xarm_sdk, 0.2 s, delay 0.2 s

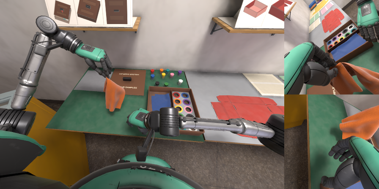R 265 58 125, 0 0 -100, 46 89 0, 50, tips 15 14 124, 21 79 125, 4 79 125, -12 80 122, -28 82 109. L 434 228 279, 1 -17 -99, -7 98 -17, 0, tips 18 -45 122, 22 -57 127, 4 -50 123, -13 -47 121, -27 -49 110. Base. Head 8 46. Camera 120 11 560, 62 10 -78, 14 -99 -1
right.set_servo_cartesian([264.6, 58.1, 124.5, 179.8, 0.0, 152.3])
right.set_gripper_position(444)
right.move_thumb(14.6, 14.2, 124.3)
right.move_index(21.1, 79.1, 125.5)
right.move_middle(4.0, 79.5, 125.3)
right.move_ring(-12.4, 79.8, 121.7)
right.move_little(-27.5, 81.5, 109.4)
left.set_servo_cartesian([434.4, 228.5, 279.3, -170.2, -0.2, -176.2])
left.set_gripper_position(0)
left.move_thumb(18.2, -45.2, 122.4)
left.move_index(22.0, -57.3, 127.4)
left.move_middle(3.9, -50.0, 123.4)
left.move_ring(-12.6, -47.4, 121.4)
left.move_little(-27.3, -48.8, 109.6)
base.move(0.0, 0.0, 0.0)
head.move(8.0, 46.0)

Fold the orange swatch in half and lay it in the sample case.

right.set_servo_cartesian([264.6, 58.3, 124.7, 179.8, 0.0, 152.3])
right.move_thumb(14.7, 13.9, 124.3)
right.move_index(21.1, 79.3, 125.5)
right.move_middle(4.1, 79.6, 125.2)
right.move_ring(-12.4, 80.0, 121.7)
right.move_little(-27.5, 81.7, 109.4)
left.set_servo_cartesian([436.0, 228.6, 281.2, -170.2, -0.2, -168.6])
left.move_thumb(17.2, -58.4, 116.8)
left.move_index(19.5, -38.4, 120.0)
left.move_middle(4.3, -49.2, 122.9)
left.move_ring(-12.6, -47.8, 121.4)
left.move_little(-27.2, -49.2, 109.6)
base.move(0.0, -0.1, 0.0)
head.move(8.1, 46.0)
